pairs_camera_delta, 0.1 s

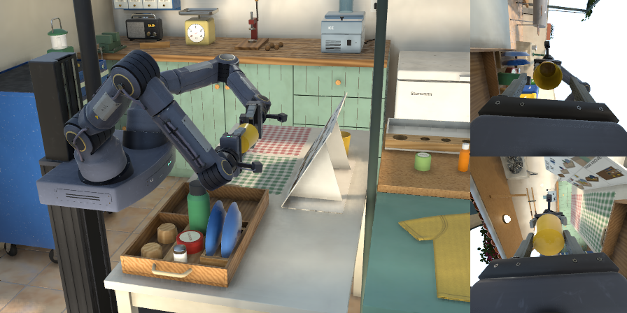R 19 -41 1608, 30 -38 87, 4 92 39, 59. L 46 -79 1692, -15 38 -91, -4 -92 -38, 88. Base. Camera 844, -4 -92 -38

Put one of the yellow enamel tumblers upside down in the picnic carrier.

R: position x=-2 y=+1 z=-2 grip=-10 | L: position x=+6 y=-5 z=+13 rotation rx=+0.0 ry=+0.0 rz=+0.1 | base forward=+0 left=+0 turn_left=+0.0
